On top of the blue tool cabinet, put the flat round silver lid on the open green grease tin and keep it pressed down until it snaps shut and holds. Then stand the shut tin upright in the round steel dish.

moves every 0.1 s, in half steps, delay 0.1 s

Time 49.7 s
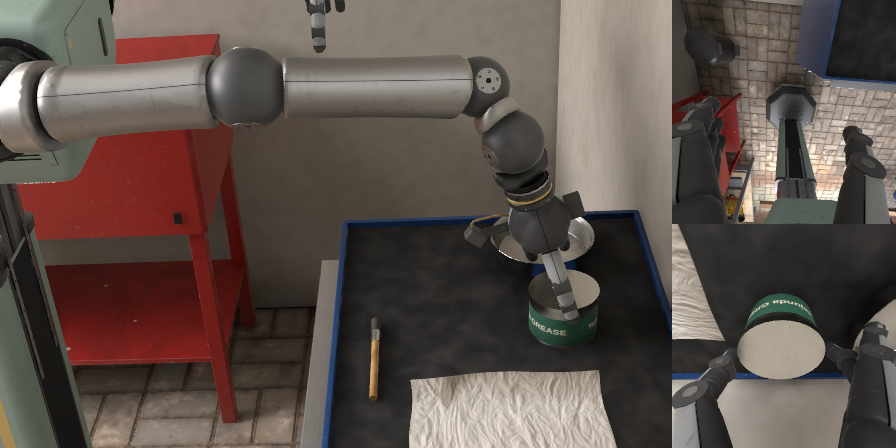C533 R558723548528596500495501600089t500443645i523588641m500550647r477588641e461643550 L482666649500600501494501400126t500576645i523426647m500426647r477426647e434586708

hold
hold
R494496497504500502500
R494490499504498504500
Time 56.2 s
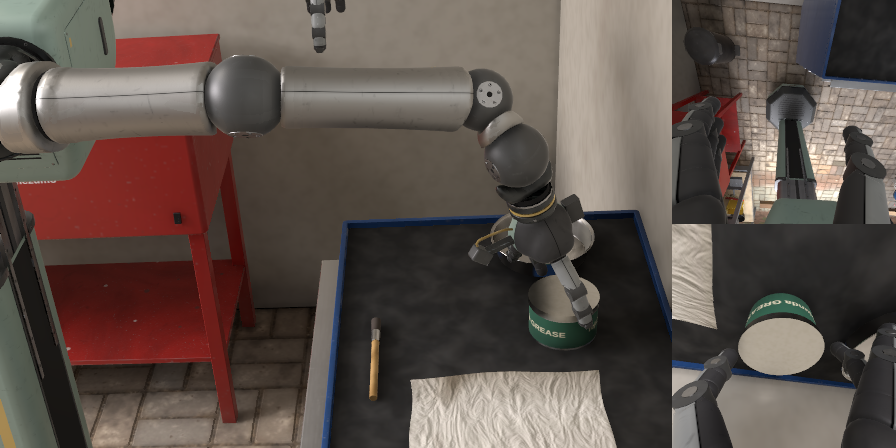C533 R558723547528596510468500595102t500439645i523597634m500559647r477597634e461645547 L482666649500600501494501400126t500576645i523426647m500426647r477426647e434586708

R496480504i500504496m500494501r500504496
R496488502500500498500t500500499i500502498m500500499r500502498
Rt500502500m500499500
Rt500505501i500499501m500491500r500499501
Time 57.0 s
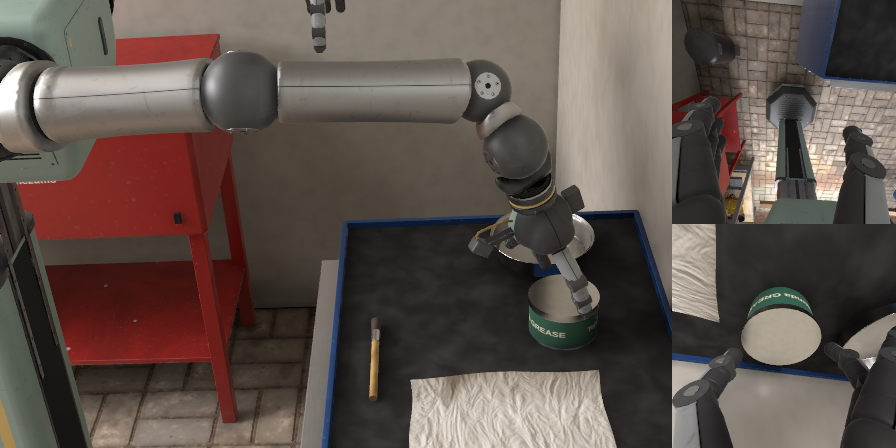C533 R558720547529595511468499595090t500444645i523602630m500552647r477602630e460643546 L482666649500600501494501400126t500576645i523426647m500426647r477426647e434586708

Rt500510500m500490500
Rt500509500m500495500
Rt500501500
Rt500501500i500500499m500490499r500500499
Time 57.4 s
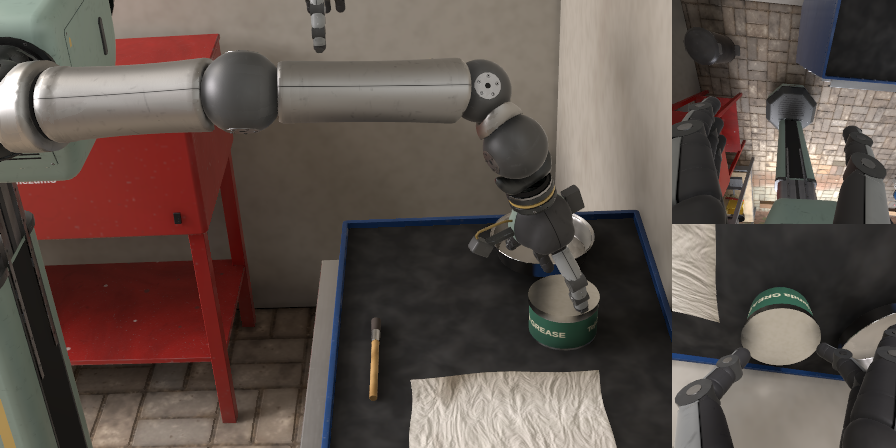C533 R558720547529595511468499595071t500454645i523601631m500543646r477601631e460643546 L482666649500600501494501400126t500576645i523426647m500426647r477426647e434586708

Rt500496500i500502498m500499500r500502498
Rt500501500i500502498m500499500r500502498
Rt500504500
hold
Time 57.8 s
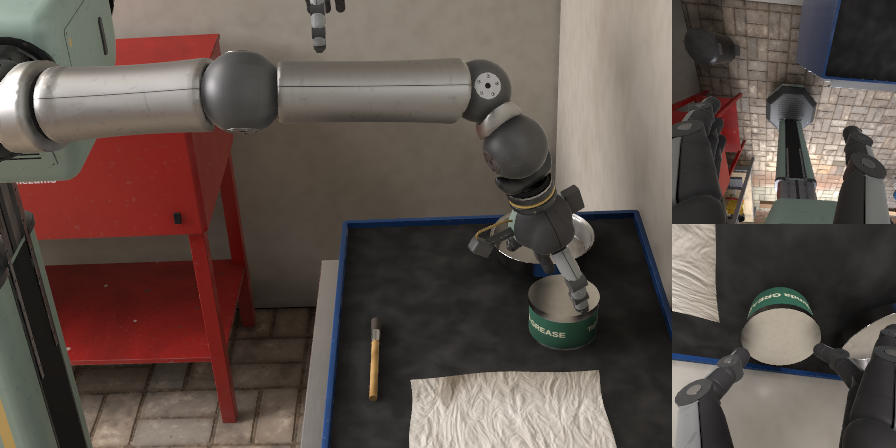C533 R558720547529595511468499595070t500453645i523600632m500540646r477600632e460643546 L482666649500600501494501400126t500576645i523426647m500426647r477426647e434586708

Rt500501500m500498500
Rt500507500i500501499m500488499r500501499
R494500501t500501500i500503497m500501500r500503497
R494506501t500502500i500504496r500504496
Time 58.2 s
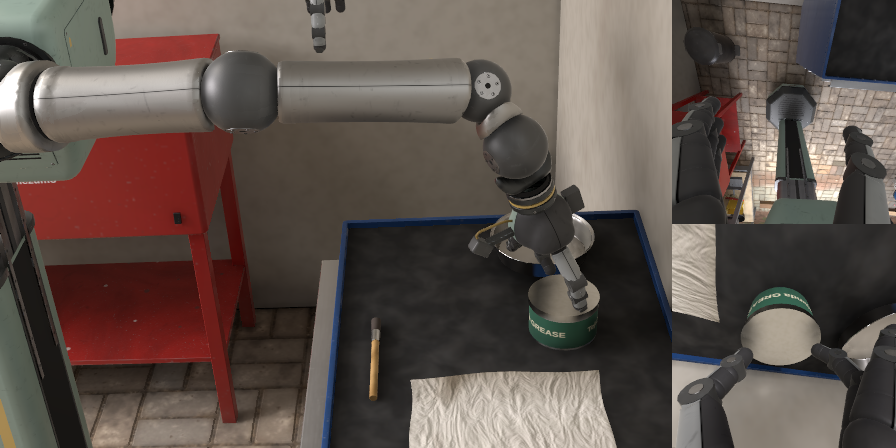C533 R558720547529595511468499595060t500458645i523599632m500535646r477599632e460643546 L482666649500600501494501400126t500576645i523426647m500426647r477426647e434586708

R494512501i500504496m500506501r500504496
R494518501i500503498r500503498
R494528501m500502500
R494538501t500499500i500504496r500504496
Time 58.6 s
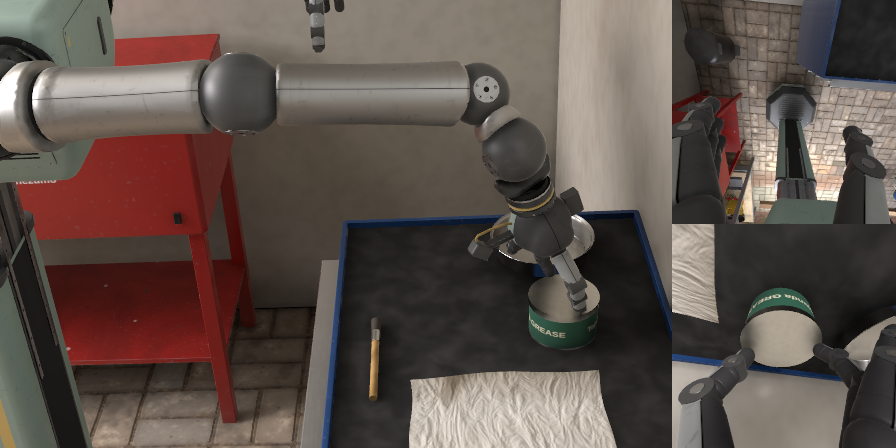C533 R558721547530595510468500595063t500458645i523600631m500539646r477600631e460643545 L482666649500600501494501400126t500576645i523426647m500426647r477426647e434586708

R494546501i500502498r500502498
R494552501m500502501
R494558499
R494558499m500503502
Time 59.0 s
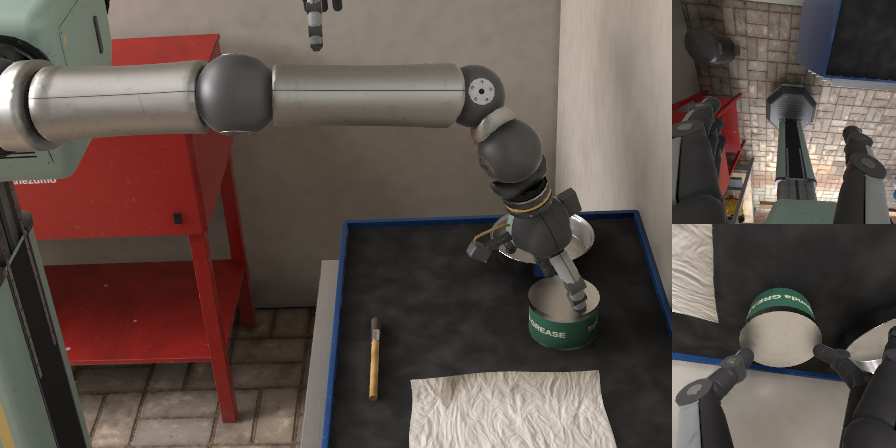C533 R558721547531595509468501595064t500457644i523602629m500539645r477602629e461644546 L481666650500600501494501400126t500576645i523426647m500426647r477426647e434586708

Rm500503503
Rt500500502
Rm500504504
hold
Rt500500502
R494558499
R494550499m500505503
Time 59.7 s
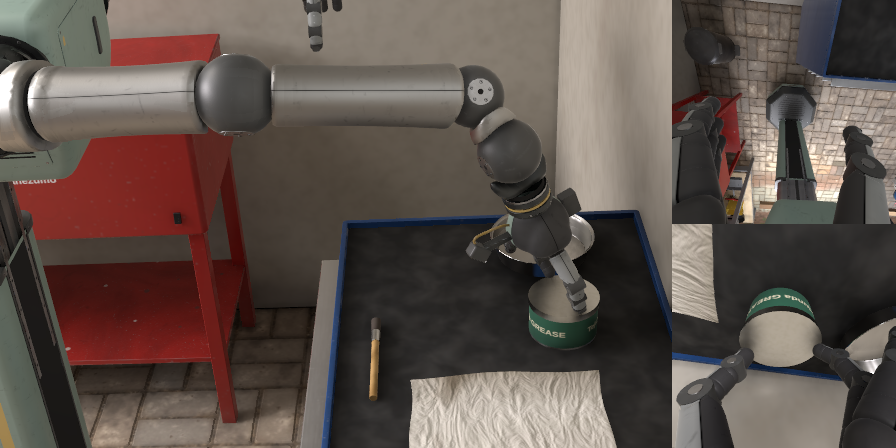C533 R558721547531594510468501595064t500458644i523603629m500539646r477603629e461645546 L481666650500600501494501400126t500576645i523426647m500426647r477426647e434586708

R494540499t500500502m500506503
R494524499
R494508499
R494498501t500500501m500507502
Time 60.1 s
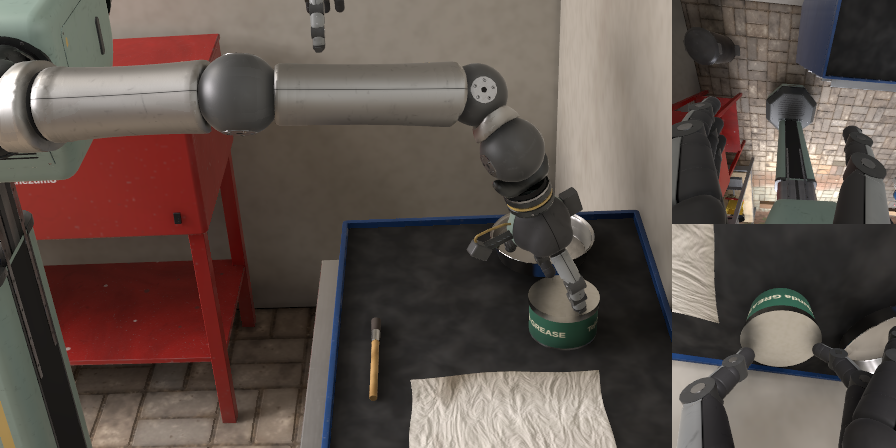C533 R558721547530595510468500595063t500458646i523603629m500539647r477603629e461644546 L482666649500600501494501400126t500576645i523426647m500426647r477426647e434586708

R494490501t500498501m500508501
R494490503t500494500m500510500
Rt500491499m500506498
Rt500489499m500506498
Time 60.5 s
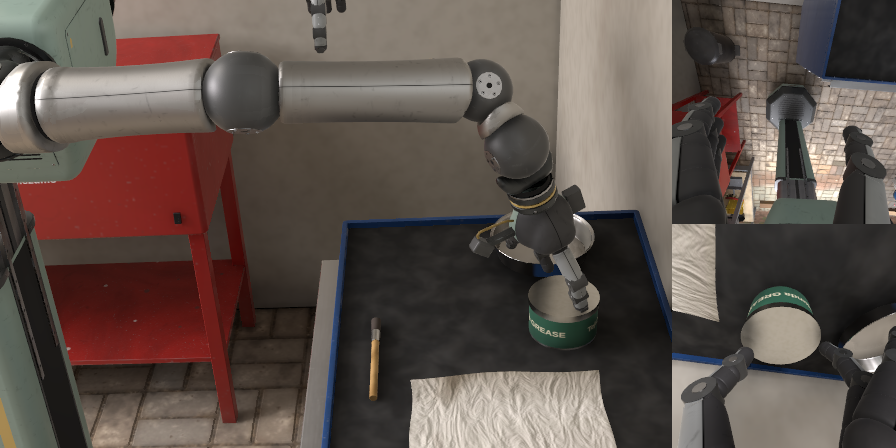C533 R558720547528595511468499595075t500456646i523603629m500548649r477603629e460643546 L482666649500600501494501400126t500576645i523426647m500426647r477426647e434586708

Rt500488499m500506498
Rt500488499m500509499
Rt500490499m500508499
Rm500506500
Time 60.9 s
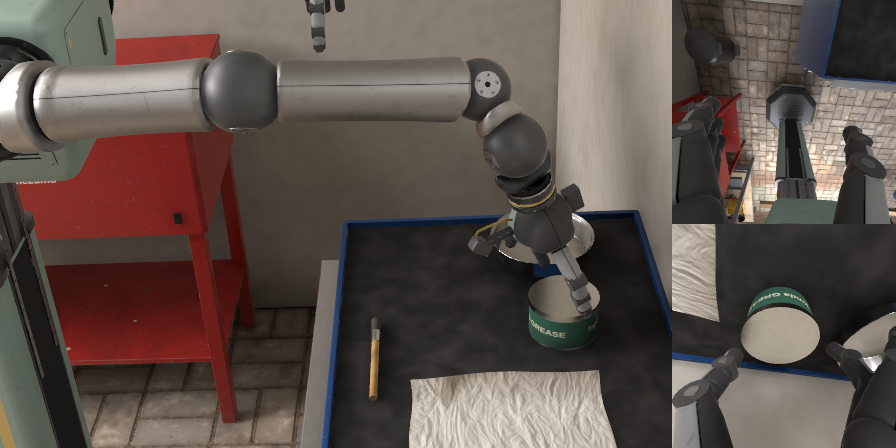C533 R558720547529595511468499595095t500443645i523603629m500556647r477603629e460643546 L482666649500600501494501400126t500576645i523426647m500426647r477426647e434586708

hold
hold
hold
R494498499
Rt500499500
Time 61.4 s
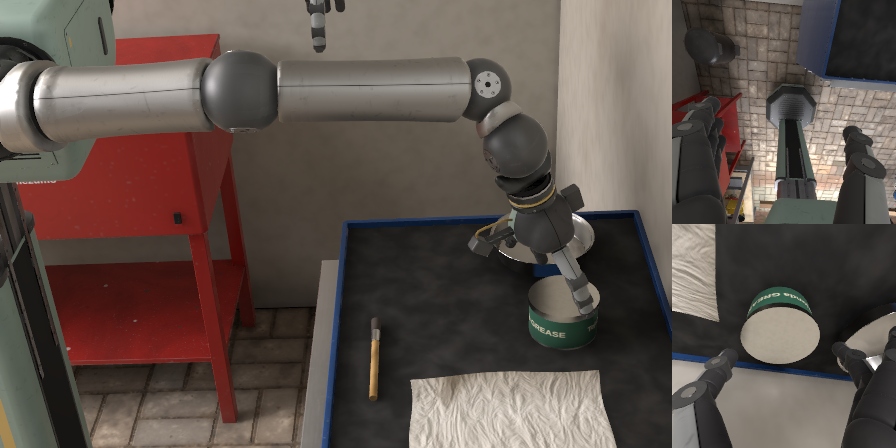C533 R558720547529595511468499595104t500439645i523603629m500561647r477603629e460643546 L482666649500600501494501400126t500576645i523426647m500426647r477426647e434586708

hold
hold
hold
R494506501
R496516502
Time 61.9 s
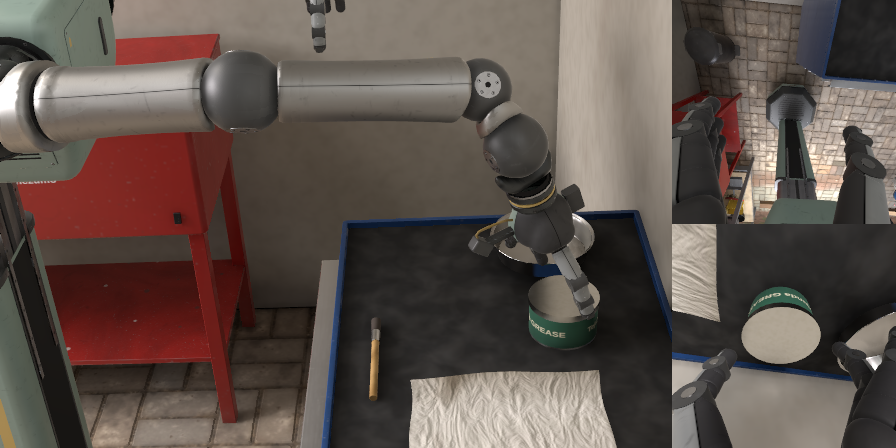C533 R558720547529595511468499595105t500438645i523603629m500561647r477603629e460643546 L482666649500600501494501400126t500576645i523426647m500426647r477426647e434586708

R496526502
R496530502
R494520499
hold
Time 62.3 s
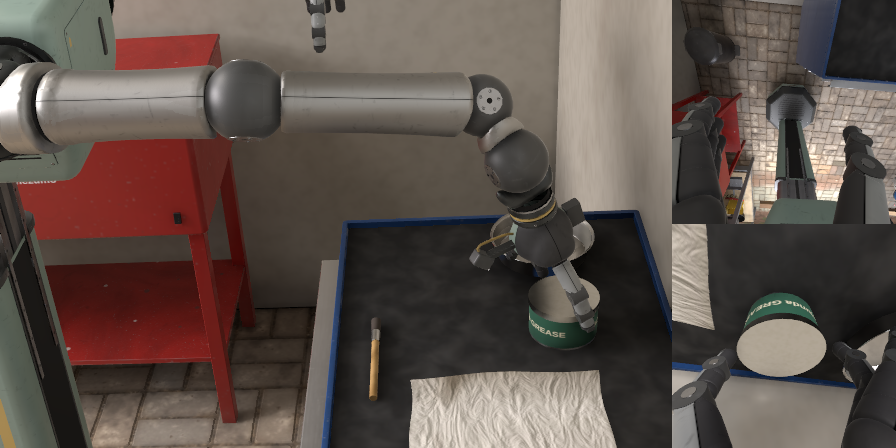C533 R558726547528595511468499595105t500438645i523603629m500561647r477603629e461646546 L482666649500600501494501400126t500576645i523426647m500426647r477426647e434586708

hold
Rt500502500m500499500
Rt500506500m500495500
hold
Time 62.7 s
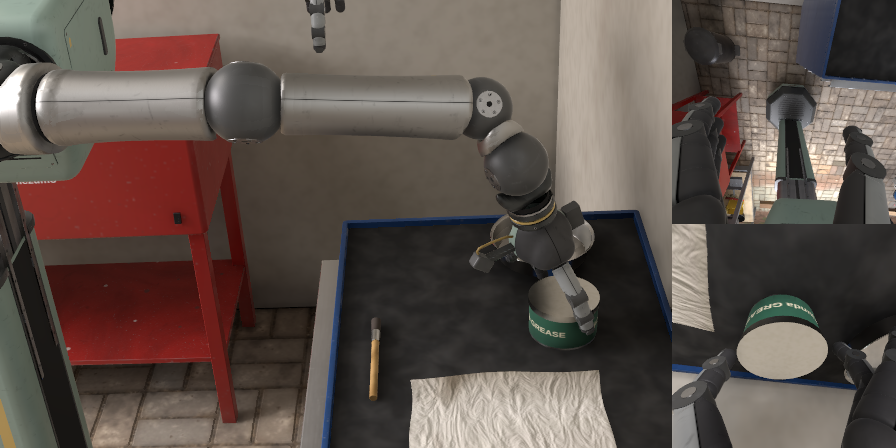C533 R558726547529595511468499595104t500438645i523603629m500560647r477603629e461646546 L482666649500600501494501400126t500576645i523426647m500426647r477426647e434586708

Rm500495500
Rm500495500
Rm500495500
Rt500497500m500495500
Rm500499500
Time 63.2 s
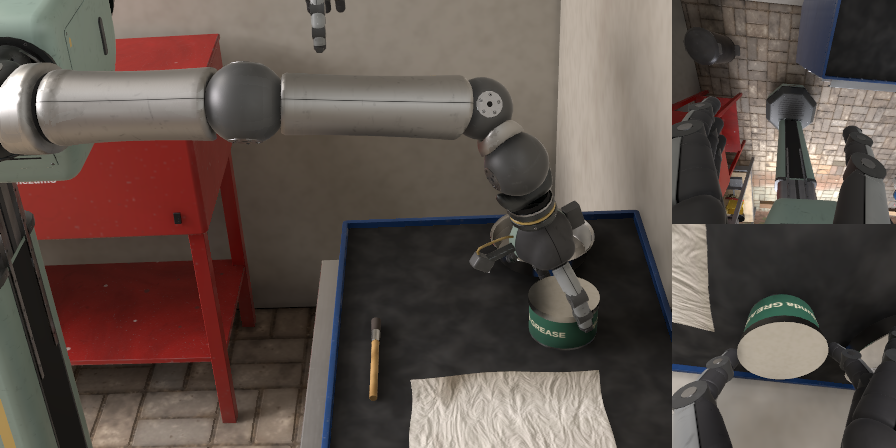C533 R558726547529595511468499595093t500442645i523603629m500553647r477603629e461646546 L482666649500600501494501400126t500576645i523426647m500426647r477426647e434586708

Rt500504501i500499501m500494501r500499501
Rt500510501i500494505m500487500r500494505
Rt500513501m500482500
Ri500494505r500494505
R494498501t500513500i500494505m500481499r500494505
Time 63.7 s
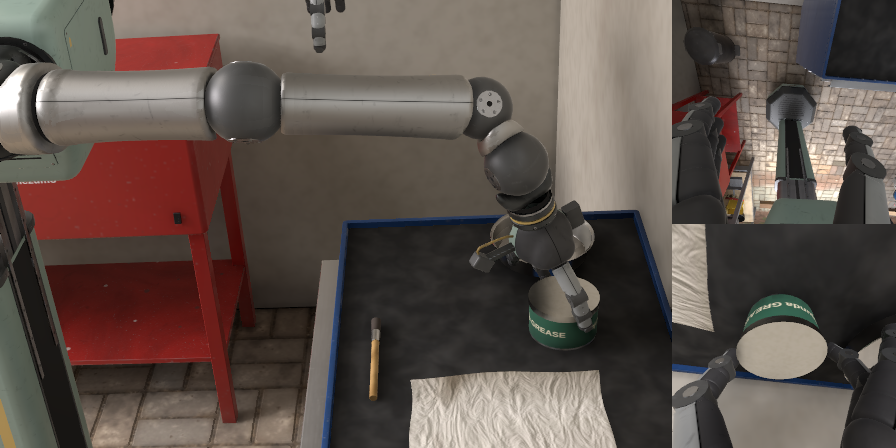C533 R558726547529595511468499595089t500444645i523598633m500551647r477598633e461646546 L482666649500600501494501400126t500576645i523426647m500426647r477426647e434586708

R494494501i500494505r500494505
R494490501i500493505r500493505
R494486501i500494504r500494504
R494484501
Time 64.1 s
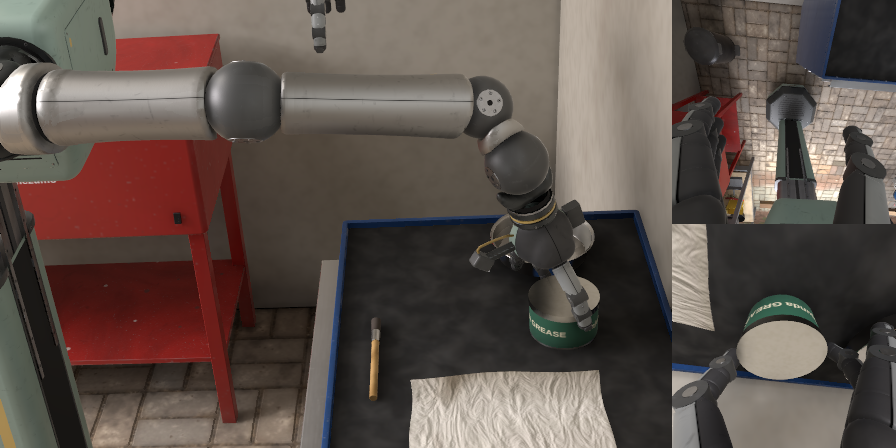C533 R559725547528595511468499595089t500444645i523591639m500551647r477591639e461646546 L482666649500600501494501400126t500576645i523426647m500426647r477426647e434586708

Ri500496502r500496502
R492492501
Ri500496502r500496502
Ri500495502r500495502
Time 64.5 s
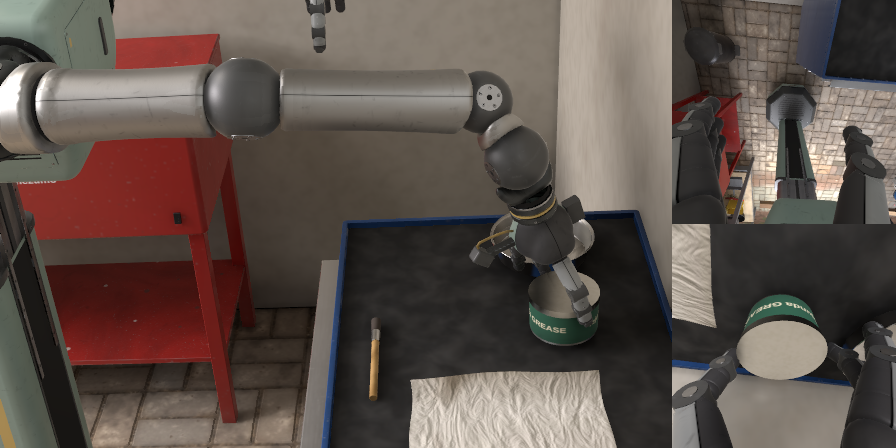C533 R558724547529595511468499595089t500444645i523586642m500551647r477586642e461645546 L482666649500600501494501400126t500576645i523426647m500426647r477426647e434586708

R494494501
R494486503i500495502r500495502
R494472503i500496502r500496502
R494454503
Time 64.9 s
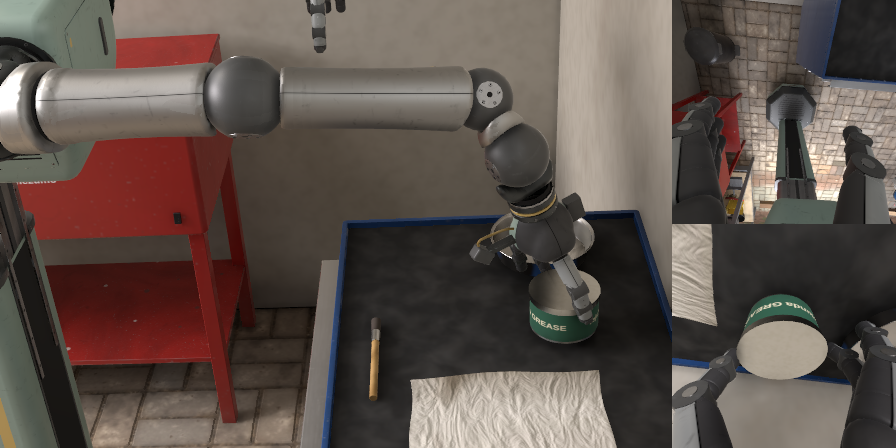C533 R559722547528595511468499595089t500444645i523580644m500551647r477580644e461644546 L482666649500600501494501400126t500576645i523426647m500426647r477426647e434586708

R493442505
R492440525
R491446549
R489468571
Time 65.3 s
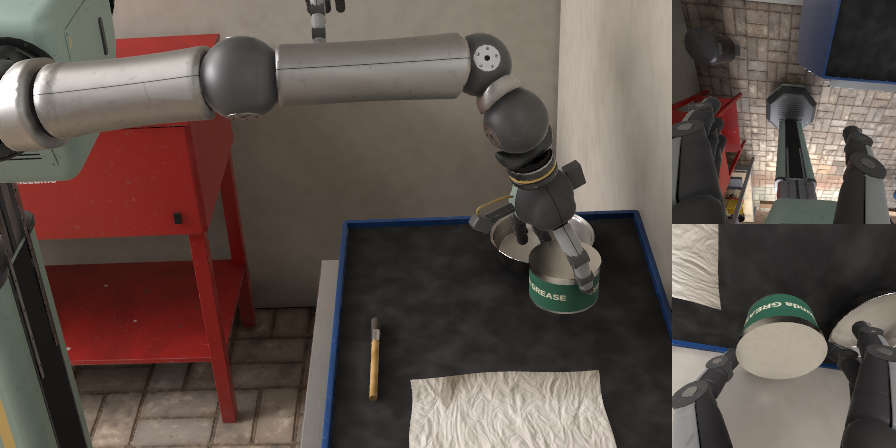C533 R559711550529595511468499595089t500444645i523578645m500551647r477578645e460639548 L482666649500600501494501400126t500576645i523426647m500426647r477426647e434586708

R490488585
R490498589
R492496590
R492496588
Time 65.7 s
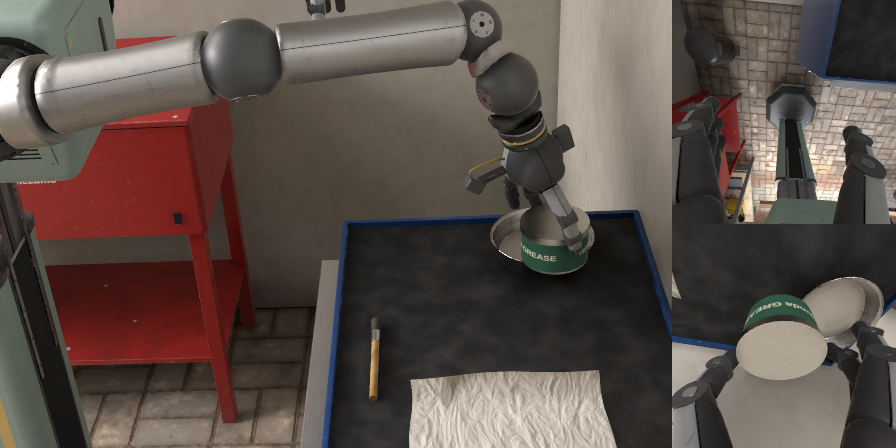C533 R558708568529595510468499595089t500444645i523578645m500551647r477578645e461635553 L482666649500600501494501400126t500576645i523426647m500426647r477426647e434586708

R492498586
R491500576
R493504560
R493512537
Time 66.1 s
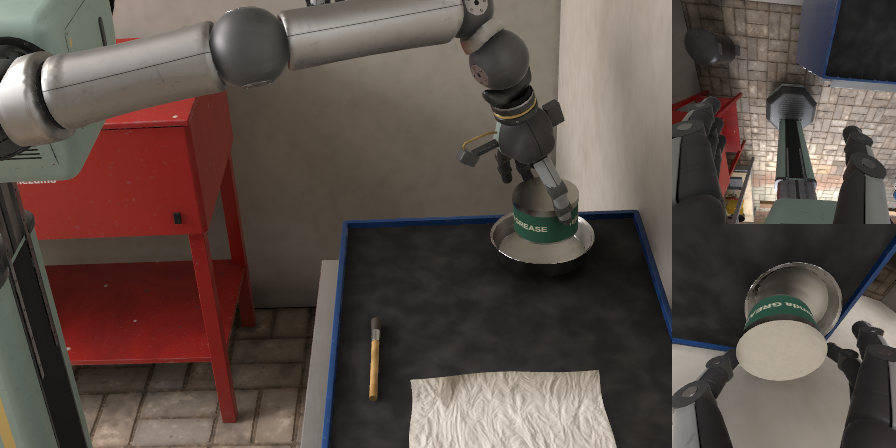C533 R558709586529595510468499595089t500444645i523578645m500551647r477578645e462636562 L482666649500600501494501400126t500576645i523426647m500426647r477426647e434586708

R494516518
R494510503
hold
hold
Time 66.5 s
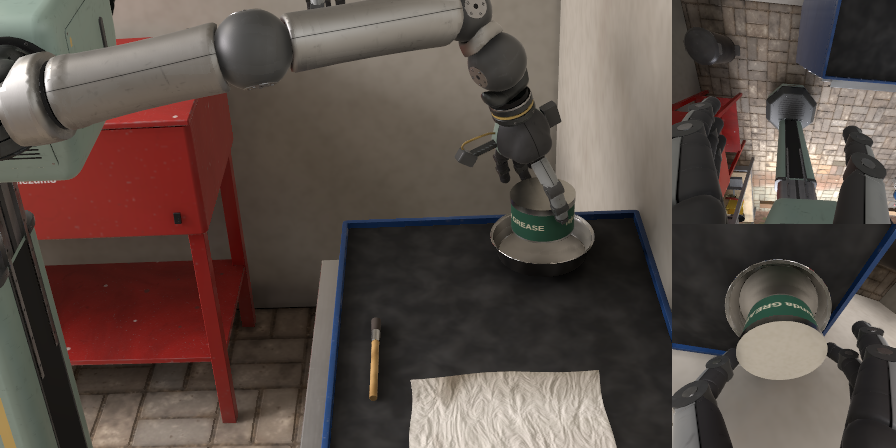C533 R558712590529595511468499595089t500444645i523578645m500551647r477578645e463638565 L482666649500600501494501400126t500576645i523426647m500426647r477426647e434586708

hold
hold
hold
R494496497
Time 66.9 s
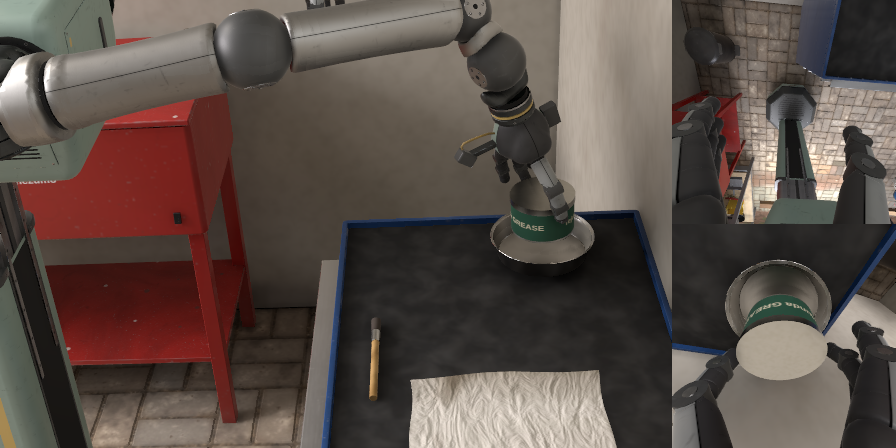C533 R558712590529595511468499595089t500444645i523578645m500551647r477578645e462637564 L482666649500600501494501400126t500576645i523426647m500426647r477426647e434586708

hold
R494498497
hold
hold
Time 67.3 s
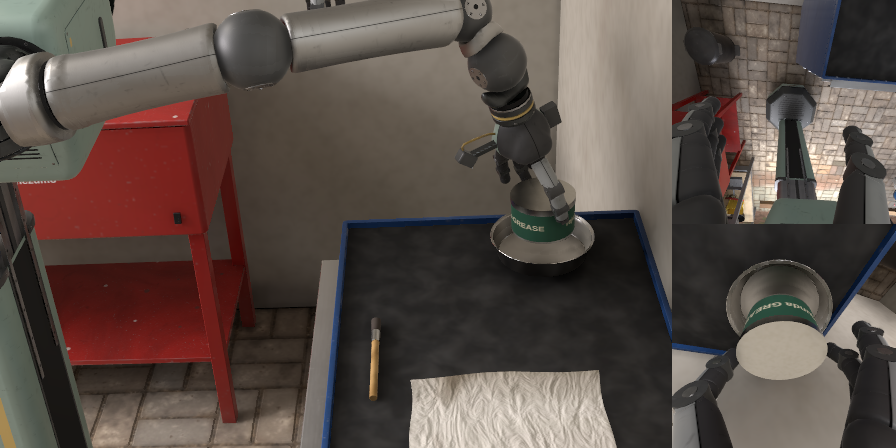C533 R558712589529595511468499595089t500444645i523578645m500551647r477578645e462638564 L482666649500600501494501400126t500576645i523426647m500426647r477426647e434586708

hold
R492510499
R490524499
R492536497
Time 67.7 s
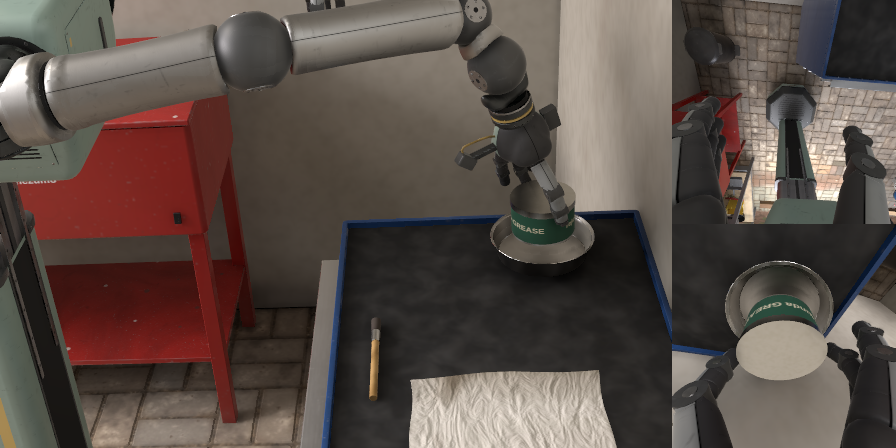C533 R557714589529595511468499595089t500444645i523578645m500551647r477578645e463638564 L482666649500600501494501400126t500576645i523426647m500426647r477426647e434586708

R494538497
R494530499
R494518499
R494506499
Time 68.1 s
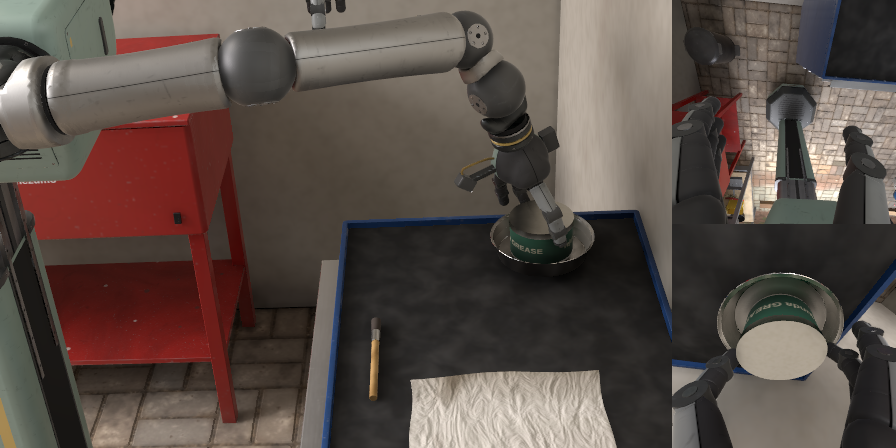C533 R557722589529595511468499595089t500444645i523578645m500551647r477578645e463642562 L482666649500600501494501400126t500576645i523426647m500426647r477426647e434586708

hold
R494498501
hold
R494500499t500509501m500486500
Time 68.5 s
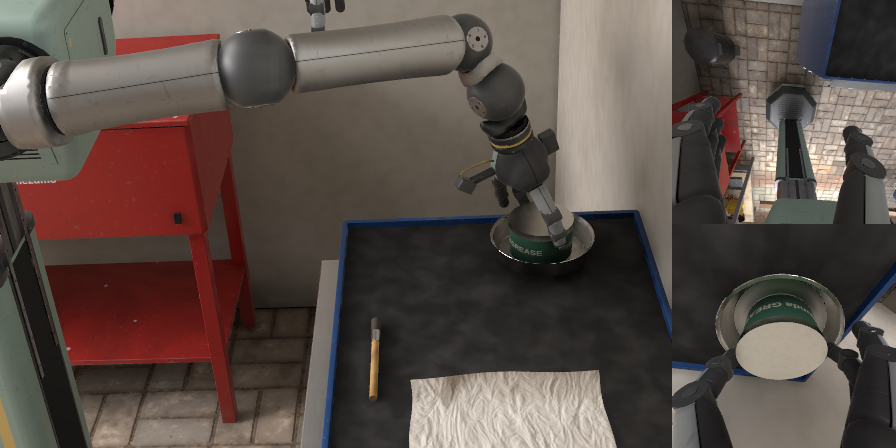C533 R557722589529595511468499595089t500444645i523578645m500550647r477578645e463643562 L482666649500600501494501400126t500576645i523426647m500426647r477426647e434586708

R494500499t500503500m500495500
Rt500499500m500501500
hold
Rm500501500
Rt500499500m500501500
Rt500497500m500503500
Rt500497501m500503500
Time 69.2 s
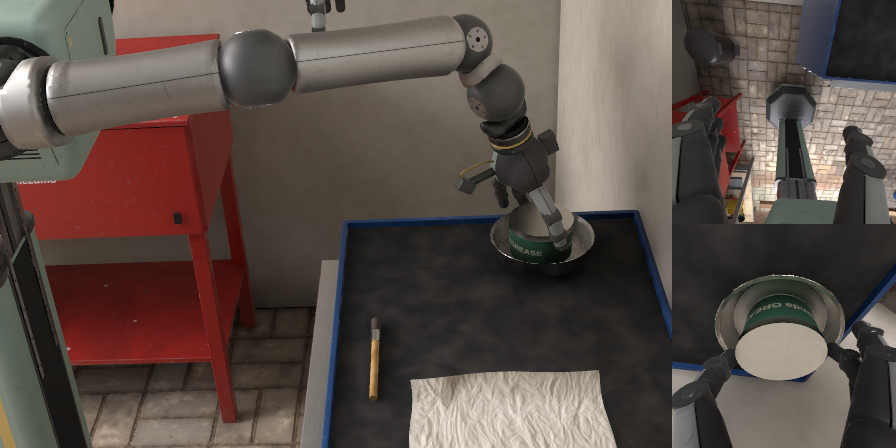C533 R557723589529595511468499595096t500440644i523578645m500554647r477578645e463643562 L482666649500600501494501400126t500576645i523426647m500426647r477426647e434586708

Ri500502499r500502499
Rt500497500i500513493m500505500r500513493
R496496500t500497500i500514492m500506500r500514492
R496484500t500493500i500514492m500509500r500514492
R494468499t500493500i500513491m500507500r500513491
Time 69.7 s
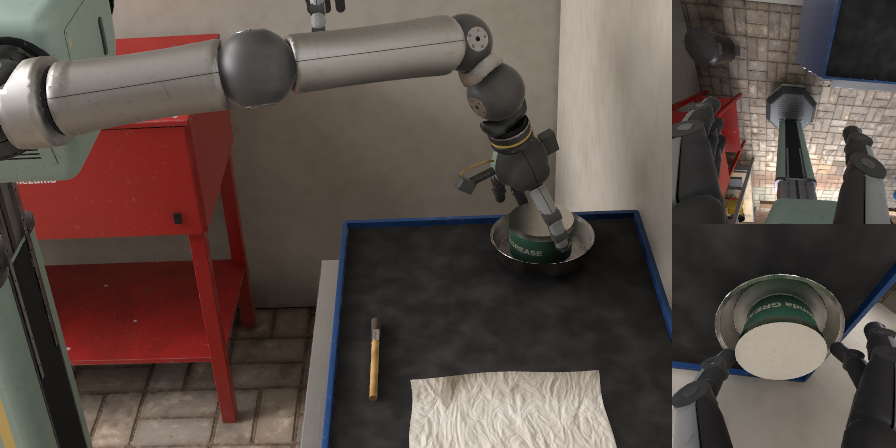C533 R557722589529595511468499595105t500437645i523589639m500559647r477589639e463643562 L482666649500600501494501400126t500576645i523426647m500426647r477426647e434586708

R492448499t500496500i500511492m500505500r500511492
R486436501i500507494r500507494
R465436505t500502500i500504496r500504496
R443444509
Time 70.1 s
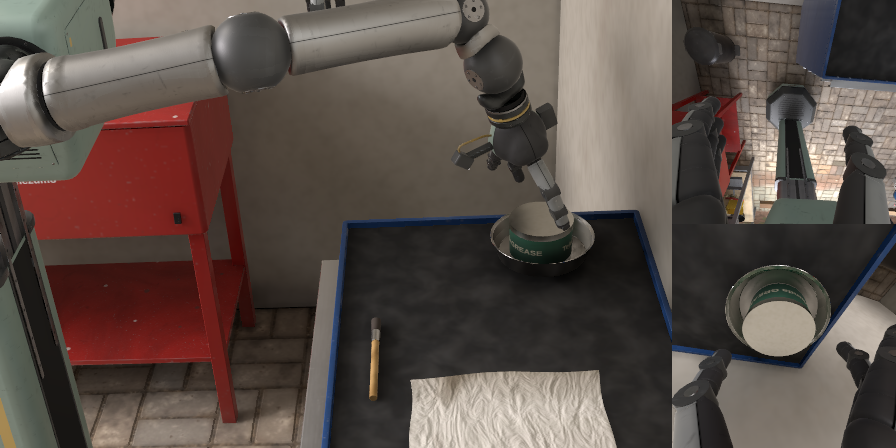C533 R556711590529595511468499595116t500432645i523601631m500565647r477601631e462637562 L482666649500600501494501400126t500576645i523426647m500426647r477426647e434586708

R431458510i500504496r500504496
R429470512i500504496r500504496e479470444
R443480511i500504496r500504496
R459486508
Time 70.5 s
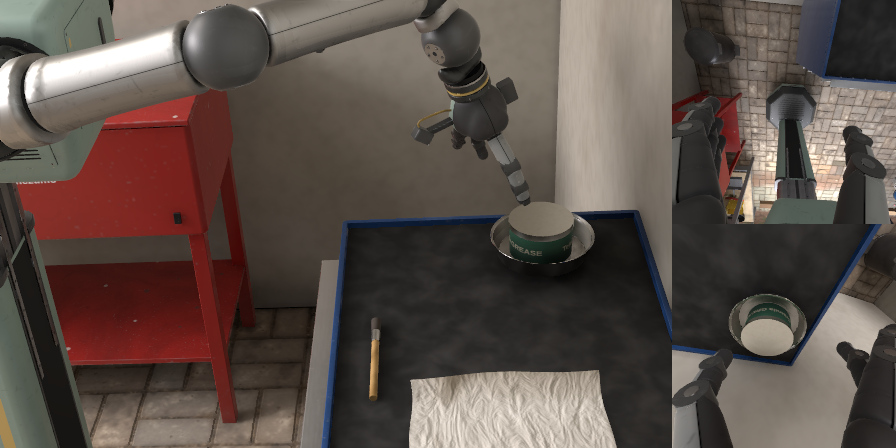C533 R542702592530595510468500595115t500433645i523599632m500566647r477599632e457628547 L482666649500600501494501400126t500576645i523426647m500426647r477426647e434586708

R479494506
hold
Ri500504496r500504496
hold
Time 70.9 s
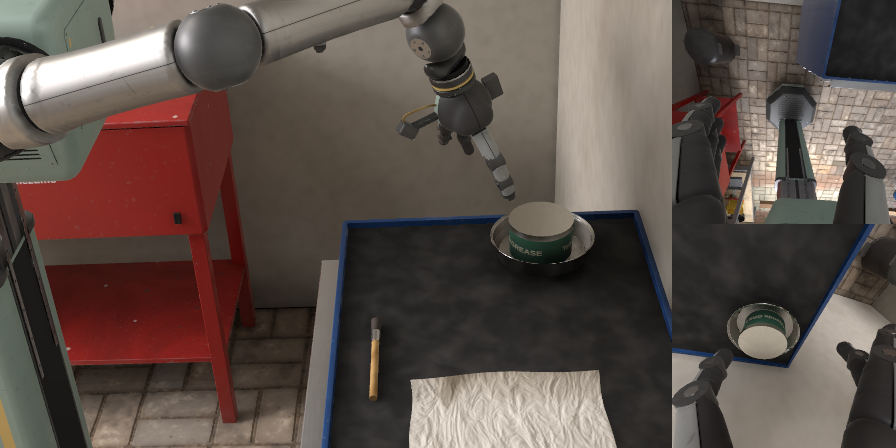C533 R539701593529595511468499595115t500433645i523598633m500566647r477598633e456627543 L482666649500600501494501400126t500576645i523426647m500426647r477426647e434586708

hold
Ri500504496r500504496
hold
R500498500
hold
